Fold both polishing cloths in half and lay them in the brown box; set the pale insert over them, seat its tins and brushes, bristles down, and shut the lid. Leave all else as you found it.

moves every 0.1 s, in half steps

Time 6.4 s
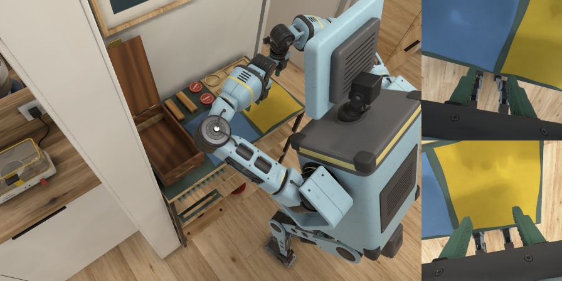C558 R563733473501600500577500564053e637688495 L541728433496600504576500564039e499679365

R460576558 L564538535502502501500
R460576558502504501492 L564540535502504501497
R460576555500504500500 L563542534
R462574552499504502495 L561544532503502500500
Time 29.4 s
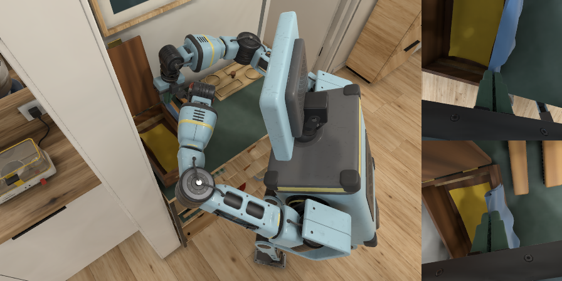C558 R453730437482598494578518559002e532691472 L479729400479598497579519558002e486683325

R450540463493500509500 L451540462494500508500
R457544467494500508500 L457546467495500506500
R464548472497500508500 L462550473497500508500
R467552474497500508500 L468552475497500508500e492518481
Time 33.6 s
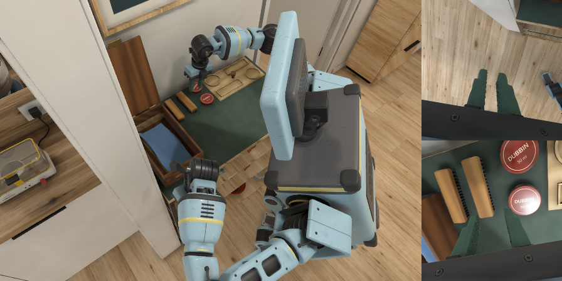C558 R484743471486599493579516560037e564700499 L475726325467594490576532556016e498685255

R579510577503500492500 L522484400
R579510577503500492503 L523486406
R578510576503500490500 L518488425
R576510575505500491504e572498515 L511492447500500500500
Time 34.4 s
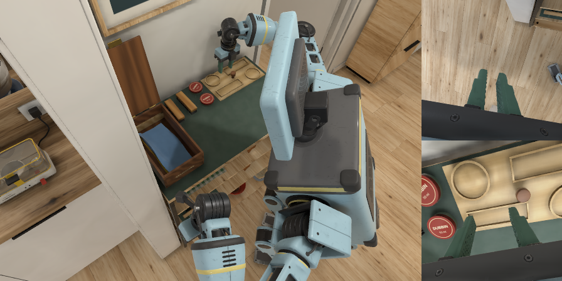C558 R518748504497600498580503560050e597703507 L481722302467594490576533556016e515692235

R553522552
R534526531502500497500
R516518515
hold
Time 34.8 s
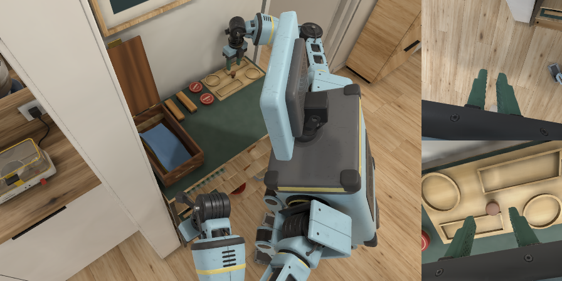C558 R527752512500600500580500561050e604705507 L481722302467594489576533556016e515692235

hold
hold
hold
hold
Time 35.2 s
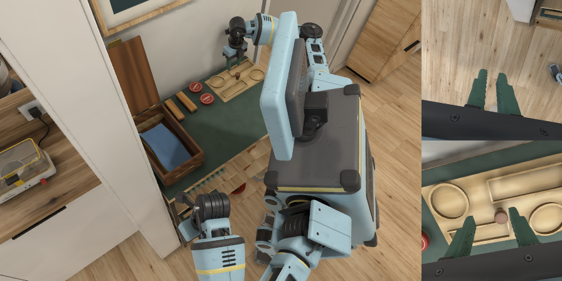C558 R527752512500600500580500560050e604705507 L481722302468594489576533556016e515692235

hold
hold
R513494493
R528490487
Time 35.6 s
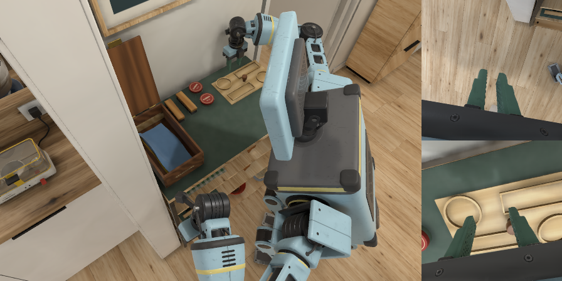C558 R527752512500600500580500561050e605705507 L481722302468594489576533556016e515692235

R534498486
R527510488
R513510493
hold
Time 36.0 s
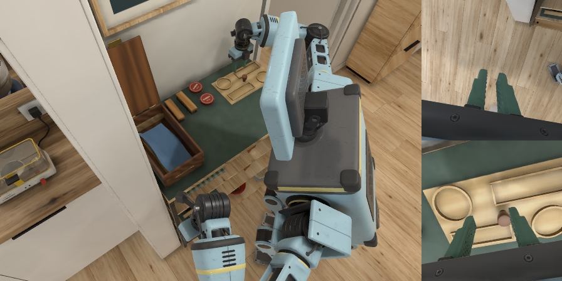C558 R533752509500600500580500560050e610705506 L481722302468594490576533556016e515692235

hold
hold
R518494494
R534488486
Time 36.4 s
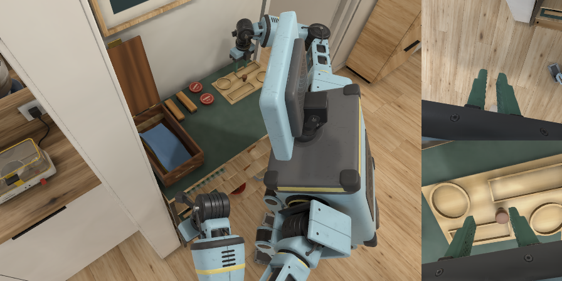C558 R535752509500600500580500561050e612705506 L481722302468594489576532556016e515692235

R537496485
R531508489
R518510494
hold
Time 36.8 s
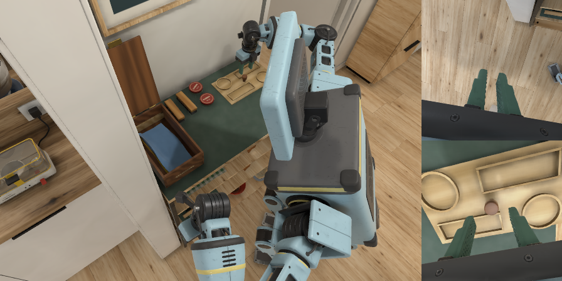C558 R541752506500600500580500560050e618705504 L481722302468594490576533556016e515692235

hold
hold
R500514500
R500530500502502501500
R500544497
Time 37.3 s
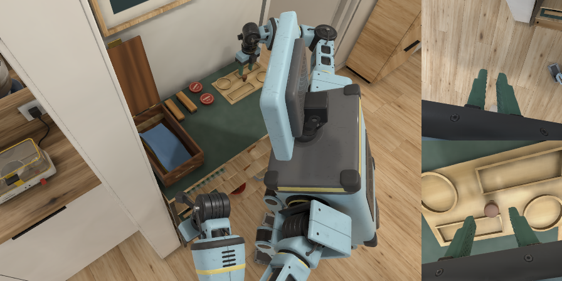C558 R541756506500600500580500560050e618705504 L481722302468594489576533556016e515692235

R500554497
R500548500
R500534500
R500518500
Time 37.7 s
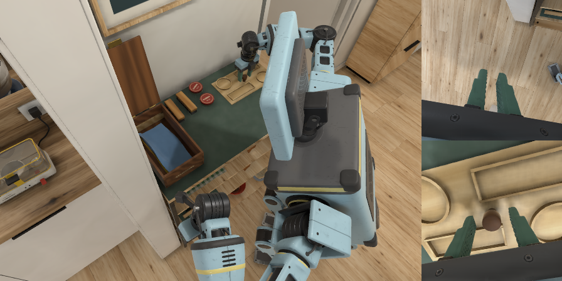C558 R541765506500600500580500560050e619706504 L481722302468594489576533556016e515692235

R500506500
hold
R500500500500500500460
R500500500500500500460
R500500500500500500460
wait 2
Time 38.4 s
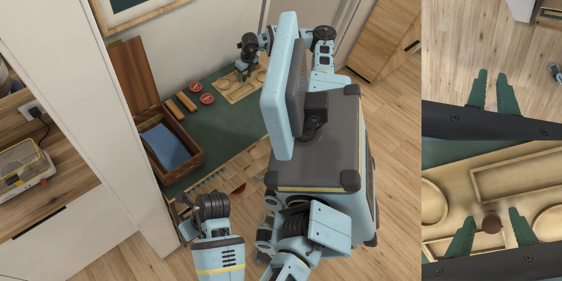C558 R541766506500600500580500560045e619706504 L481722302468594489576533556016e515692235

R500500500500500500460
R500500500500500500470
hold
hold
hold
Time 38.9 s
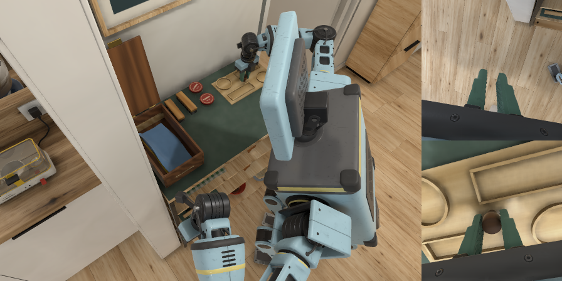C558 R541766506500600500580500560025e619706504 L481722302468594489576533556016e515692235

R500476500
R496454495500502500500
R477442474500512500500
R457440448498522499500
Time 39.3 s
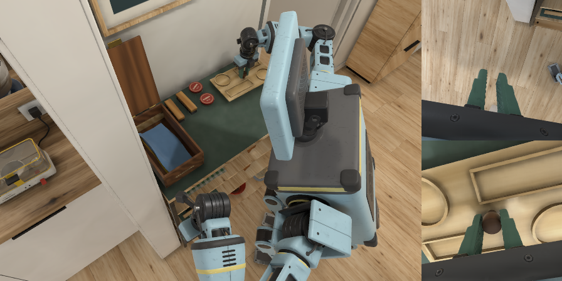C558 R538757502500600500584500555025e617705505 L481722302467594489576533556016e515692236

R442450432498528499500
R435462421500532500500e420490511
R434468418500534500500e414484506 Le503496500
R434468418500534500500e410482501
